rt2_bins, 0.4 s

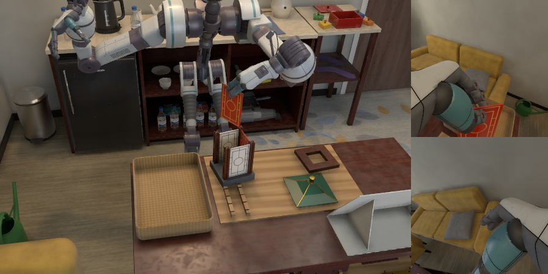R 394 -653 1257, 75 33 -58, 18 -94 -29, 119, tips 21 -14 152, 30 130 154, 6 130 155. L 839 -53 1252, -47 -41 -78, -64 76 -2, 0, tips 22 -49 152, 33 -66 154, 9 -66 153. Base. Camera 2075 -375 2015, -78 14 -61, 17 99 1

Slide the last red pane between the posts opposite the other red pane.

0 128 128 128 128 128 128 0 128 128 128 128 128 128 128 128 128 99 117 92 123 128 73 255 128 128 128 128 128 128 128 128 128 128 128 128
